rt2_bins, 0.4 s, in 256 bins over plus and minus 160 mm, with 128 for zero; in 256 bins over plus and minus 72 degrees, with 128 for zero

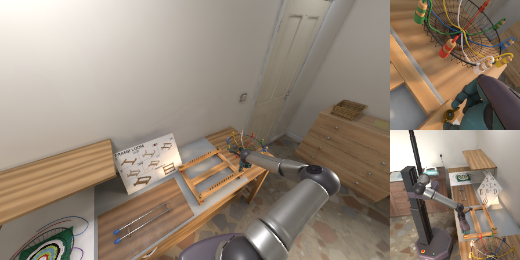R 544 -307 83, -12 14 -98, 65 -74 -18, 14, tips 15 27 125, 15 67 126, 6 44 74, -10 40 66, -22 39 59. Base. Camera 27 135 889, 78 -15 -60, -19 -98 0

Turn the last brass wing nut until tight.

0 126 129 128 128 128 38 220 128 128 128 128 128 128 128 128 128 128 128 128 128 128 128 128 128 128
